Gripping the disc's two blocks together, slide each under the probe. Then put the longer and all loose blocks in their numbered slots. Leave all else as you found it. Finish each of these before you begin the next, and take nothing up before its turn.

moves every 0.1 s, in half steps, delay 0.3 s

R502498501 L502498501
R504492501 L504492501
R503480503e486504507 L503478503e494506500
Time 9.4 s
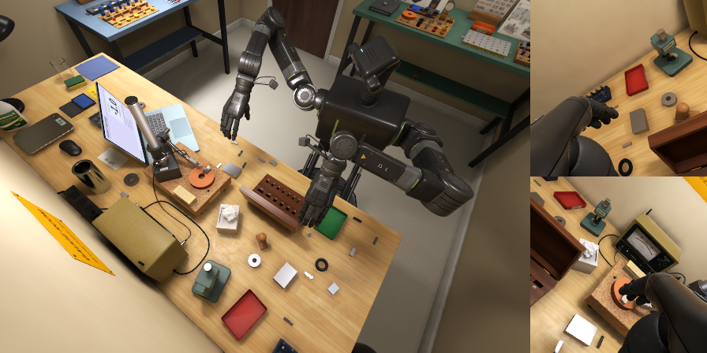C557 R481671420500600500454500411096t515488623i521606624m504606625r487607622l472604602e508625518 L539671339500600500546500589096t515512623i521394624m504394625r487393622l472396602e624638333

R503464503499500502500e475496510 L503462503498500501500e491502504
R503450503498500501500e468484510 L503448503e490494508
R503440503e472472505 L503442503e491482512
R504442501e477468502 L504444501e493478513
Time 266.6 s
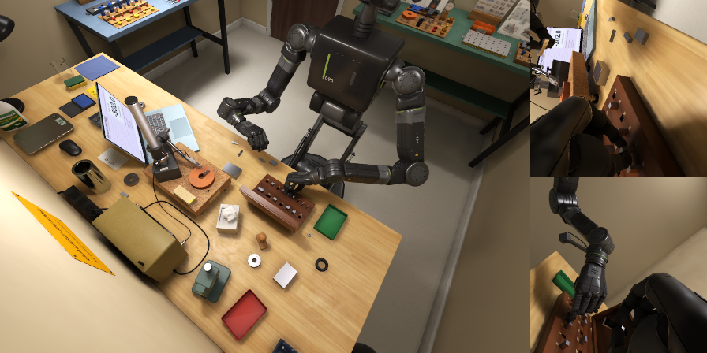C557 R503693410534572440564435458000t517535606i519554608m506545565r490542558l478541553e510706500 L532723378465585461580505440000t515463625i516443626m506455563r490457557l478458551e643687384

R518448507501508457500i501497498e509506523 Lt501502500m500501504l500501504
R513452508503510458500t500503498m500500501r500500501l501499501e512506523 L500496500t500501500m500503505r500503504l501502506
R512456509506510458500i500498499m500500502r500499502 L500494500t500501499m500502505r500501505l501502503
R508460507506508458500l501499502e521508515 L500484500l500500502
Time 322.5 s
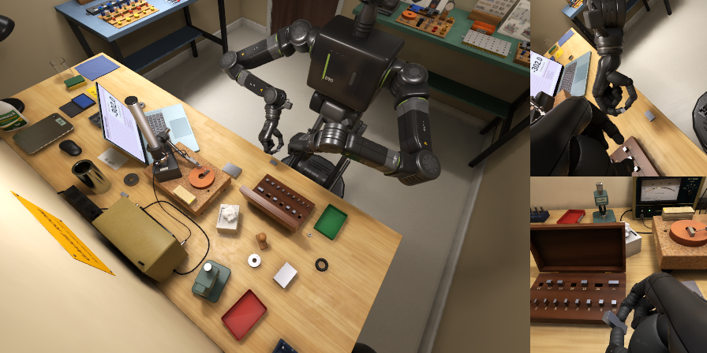C557 R519700414548577457423512437001t517534606i518556608m506544566r490541559l478541553e468669513 L537676392504600501568498427010t515471624i515436625m507457574r490460566l478461560e622651363

R533480473476508468500e524536505
R533482473476510468500e530542503
R535486474476508468500
R537486470478508467500
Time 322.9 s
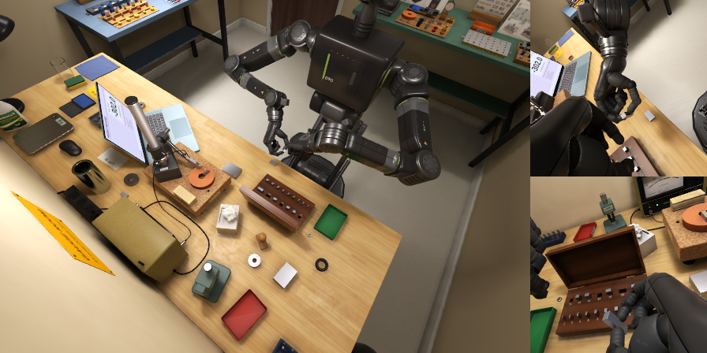C557 R525696408560557444424520438001t517534606i518556608m507544567r490541559l478541554e471675515 L537676392504600501568498427010t515471624i515436625m507457574r490460566l478461560e622651363

R543490461480508470500
R548492454483506478500
R546496458489504486500e546546458
R536496468
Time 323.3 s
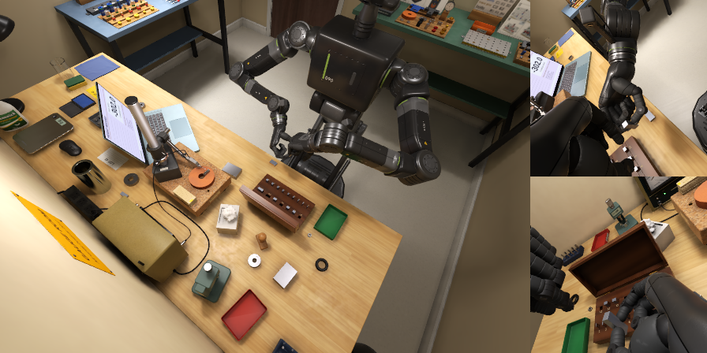C557 R532692402567533434426527439001t517534606i518556608m507544567r490541559l478541554e478684515 L537676392504600501568498427010t515471624i515436625m507457574r490460566l478461560e622651363

R520496483
hold
hold
hold
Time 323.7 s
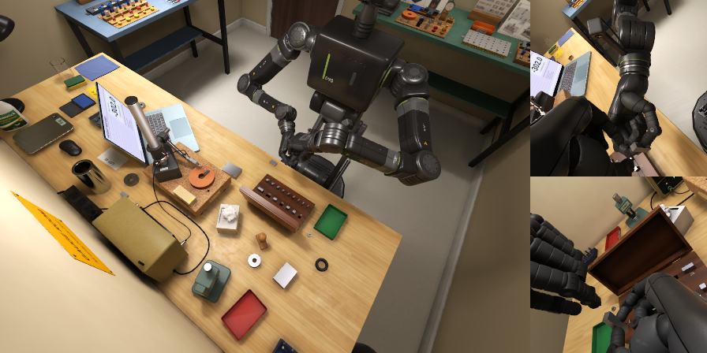C557 R540690394568520429427530439001t517534606i518556608m507544567r490541559l478541554e487693508 L538676392504600501568498427010t515471624i515436625m507457574r490460566l478461560e622651363

hold
L502508503497498502500
L505518506495494504500
L508526507494492502500
L508526507494492502500
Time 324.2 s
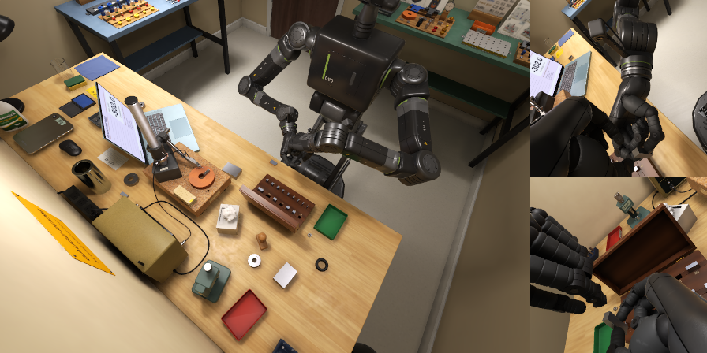C557 R541690393568520429427530439001t517534606i518556608m507544567r490541559l478541554e488694507 L538676392504600501568498427010t515471624i515436625m507457574r490460566l478461560e622651363

L505524506497494502500
L504520505t500497500i500502500
Lt500495500i501504500
L501504502t500495500i501505500
